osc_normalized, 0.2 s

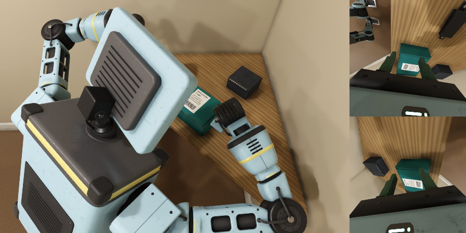R 512 -162 169, 41 25 -88, -91 2 -42, 60. L 505 207 171, 6 -34 -94, 100 -2 7, 60. Base. Camera 26 -382 945, 40 39 -83, 69 -73 -1

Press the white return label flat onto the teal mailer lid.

[-0.030, -0.060, 0.020, 0.000, 0.000, 0.000, -0.08, 0.000, 0.000, 0.000, 0.000, 0.000, 0.000, -0.09, 0.000, 0.000, 0.000]
